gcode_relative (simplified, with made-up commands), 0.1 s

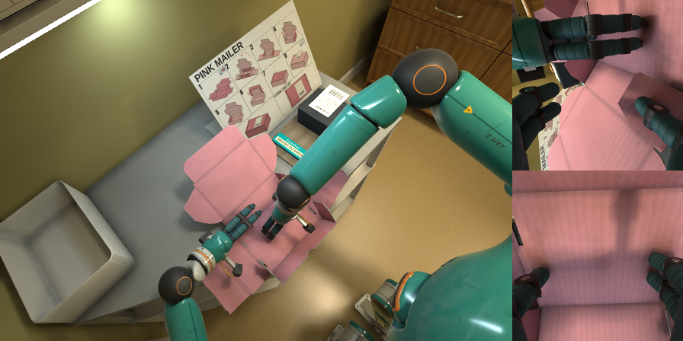R 476 41 20, 13 2 -99, -6 100 1, 104, tips 0 -61 146, 12 60 147, -12 61 147. L 523 130 92, 16 -87 -46, 22 48 -85, 79, tips 0 49 145, 12 -47 146, -12 -47 147. Base. Camera 291 210 792, 40 -25 -88, -68 -73 -10

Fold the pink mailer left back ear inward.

T1 G91 G1 X0.0 Y0.0 Z0.0 A0.0 B0.0 C0.0 S89.0
T2 G91 G1 X4.7 Y-2.0 Z-3.6 A-0.6 B0.3 C-0.1 S77.6
